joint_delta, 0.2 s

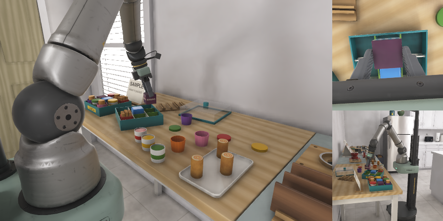R joints -15 32 32 99 -40 52 89, 502 309 128, 26 -10 -96, -37 -93 0, 47. Torso joints 530. Base. Camera -39 -409 339, 63 71 -31, 74 -67 -1

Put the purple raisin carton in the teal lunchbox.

R484517480510480477527498 B500500500
